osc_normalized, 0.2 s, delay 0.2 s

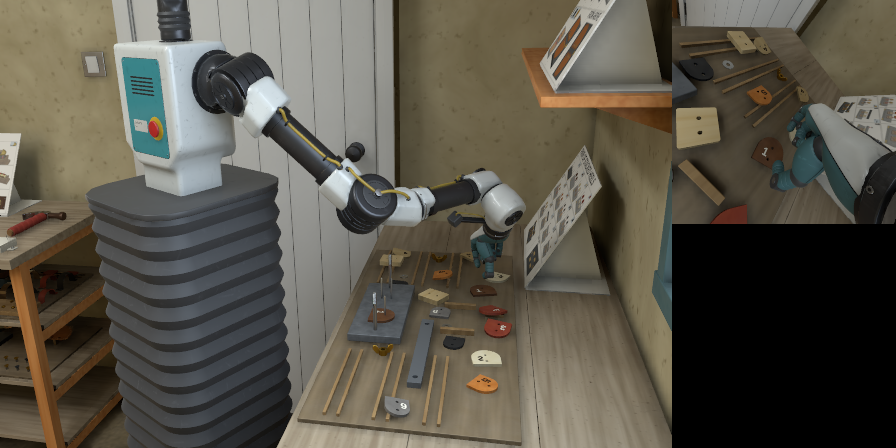R 458 -458 857, 1 -1 -100, 68 74 0, 33, tips 15 13 110, 15 80 111, 6 44 74, -10 40 66, -22 39 59. Base. Camera -810 -1216 1486, 68 66 -32, 68 -73 -4

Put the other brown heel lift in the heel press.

[-0.001, -0.003, 0.002, -0.008, -0.004, -0.005, 0.30, 0.000, 0.000, 0.000, 0.000, 0.000, 0.000, 0.000, 0.000, 0.000, 0.000, 0.000, 0.000, 0.000, 0.000, 0.000, 0.000, 0.000, 0.000]
